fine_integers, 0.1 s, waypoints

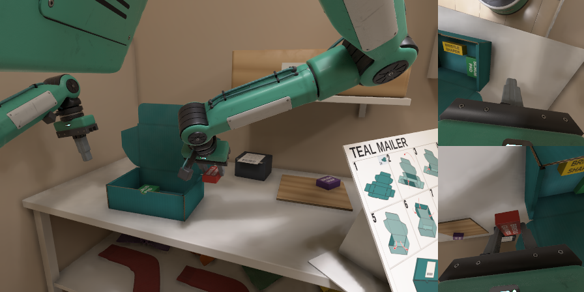R 524 -208 122, 64 -19 -74, 28 96 0, 39. L 603 180 132, 3 -21 -98, 27 94 -20, 0. Base. Camera -163 -215 377, 97 -1 -26, -1 -100 2
52433,-20805,12230,3415,23878,-1276,3884,60254,18009,13221,4127,30408,-3236,0,0,0,0

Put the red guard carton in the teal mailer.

56694,-9674,12076,4258,23766,-1622,3663,60182,18083,13218,4103,30374,-3248,166,-1,9,7
